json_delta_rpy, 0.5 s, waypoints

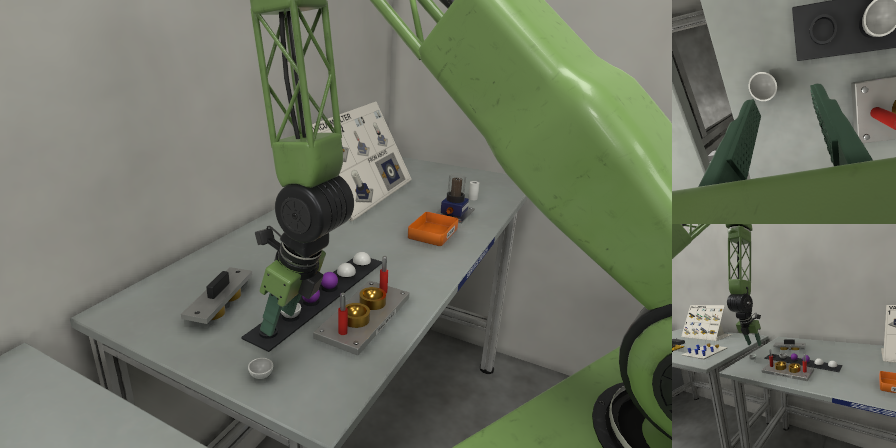R 618 152 100, 30 15 -94, 49 -87 1, 53. Camera -52 465 611, 77 -49 -41, -54 -84 0

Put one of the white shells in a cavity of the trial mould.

{"arm": {"position": {"x": -0.8, "y": 38.6, "z": -48.4}, "rotation": {"roll": 2.4, "pitch": -2.4, "yaw": 4.5}}}
